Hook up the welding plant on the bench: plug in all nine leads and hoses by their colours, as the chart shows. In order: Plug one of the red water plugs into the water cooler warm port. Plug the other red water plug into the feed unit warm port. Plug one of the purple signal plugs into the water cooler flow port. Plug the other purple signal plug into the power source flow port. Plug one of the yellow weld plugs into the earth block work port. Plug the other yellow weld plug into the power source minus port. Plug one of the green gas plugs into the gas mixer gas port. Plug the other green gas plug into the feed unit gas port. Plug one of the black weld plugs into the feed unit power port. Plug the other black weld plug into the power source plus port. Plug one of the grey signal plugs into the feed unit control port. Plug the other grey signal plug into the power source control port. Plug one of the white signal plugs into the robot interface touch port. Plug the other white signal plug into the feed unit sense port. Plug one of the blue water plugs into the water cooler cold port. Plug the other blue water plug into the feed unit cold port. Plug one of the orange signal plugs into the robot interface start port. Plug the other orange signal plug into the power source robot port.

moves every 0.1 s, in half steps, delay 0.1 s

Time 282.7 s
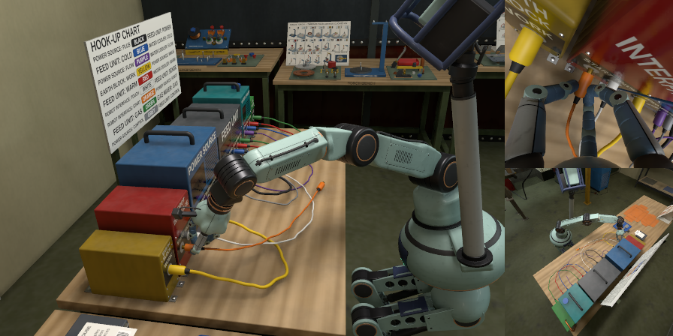C528 R462662459455587521518486597008t500474645i505502646m495502647e563614493

R483502503
R480500505501500502500
R479502508
R484502508
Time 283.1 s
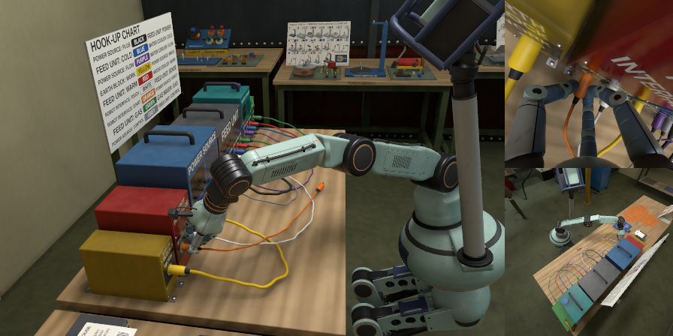C528 R460663460455587521517485597008t500475645i503502646m494502647e560621491

hold
R489502504
hold
hold
R499502503
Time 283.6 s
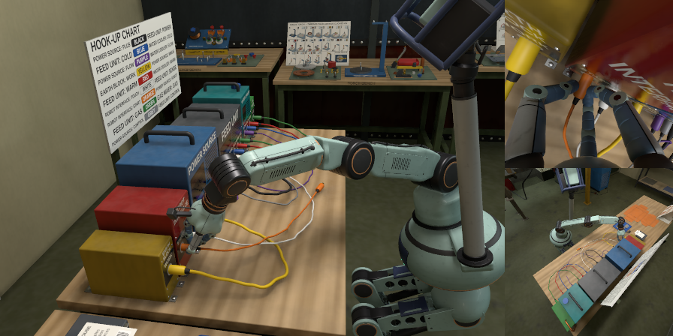C528 R459662460455587521517485597008t500475644i503502646m493502647e560622491

R507502500
R507502500
hold
hold
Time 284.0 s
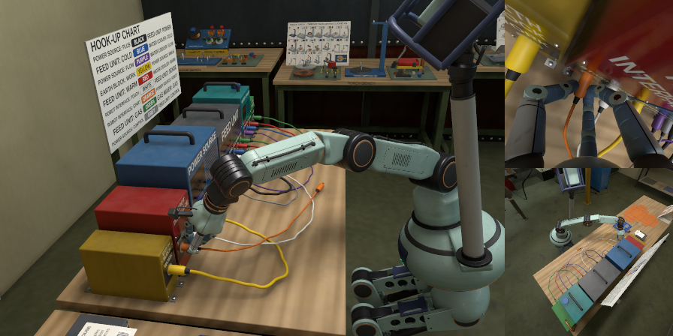C528 R460663460455587521518486597008t500474645i504501646m494502647e562617493

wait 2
Rt500489500i500501498m504499496
Rt500484499i505503500m497503499
Rt500484499
R502500499t500489500i502503501
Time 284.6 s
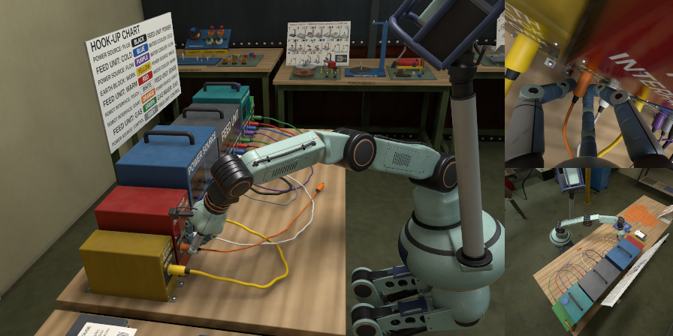C528 R460663460455586521518485597015t500467644i506502646m494502646e562617493

Rt500501502
Rt500506502
hold
Rt500504501
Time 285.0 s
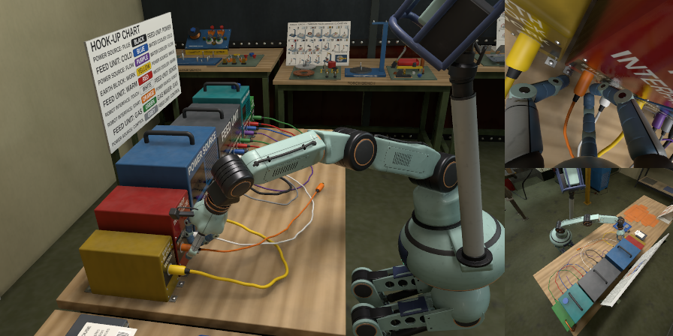C528 R461663460455587521518485597022t500462646i509505647m492505646e562616493

hold
hold
hold
R509480499
R521458499
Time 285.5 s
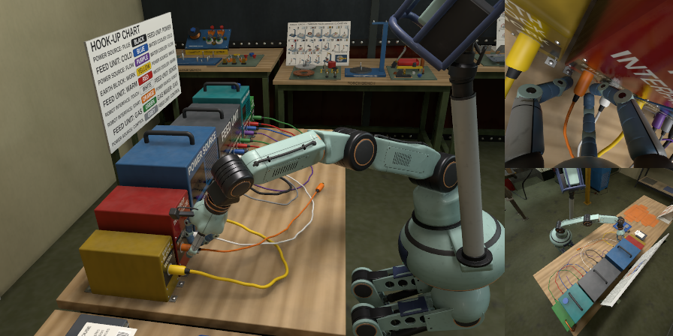C528 R461662460455587521518485597021t500465646i509505647m492505646e563615493

R543444498502498499500
R562442498501496497500
R568454524499488491500
R572472557500480481500
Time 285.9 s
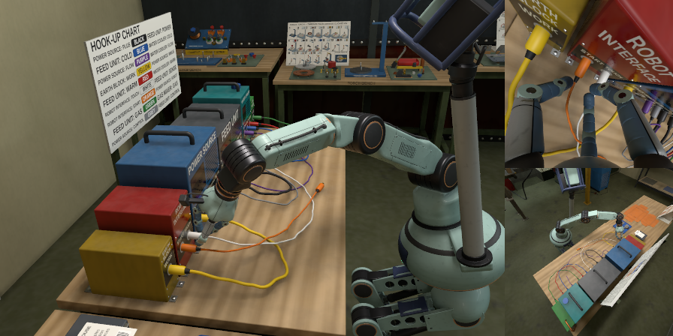C528 R471651460455587520515485598021t500465646i509505647m492505646e572598499

R571486576500476477500
R566492579500474477500
R565494582502472476500
R563494581503472475500
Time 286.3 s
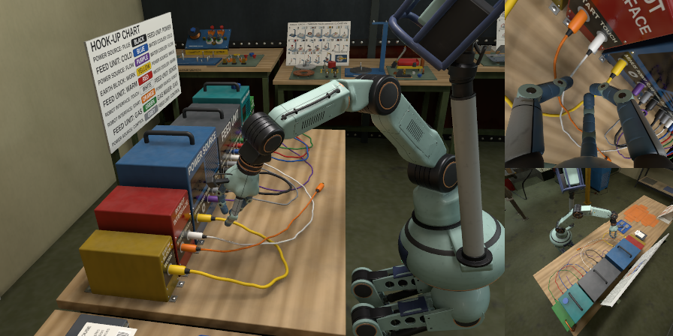C528 R485648474464592514497483599021t500465646i509505647m492505646e580584512

R562496580506472475500
R564498580506472475500
R563502579507474477500
R563504579509474476500
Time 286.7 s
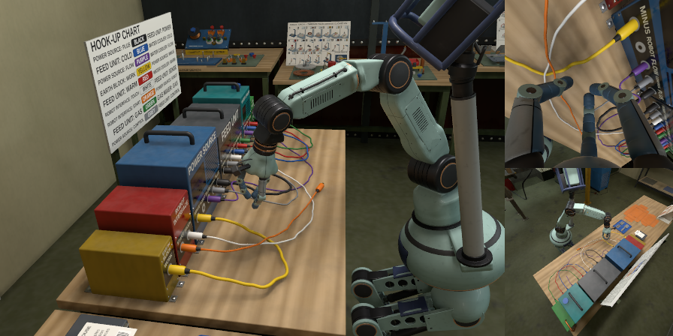C528 R501647494479597511470483594021t500465646i509505647m492505646e593574526

R563508579510474478500
R562510577510474478500
R562512577513474478500
R562516577513474478500
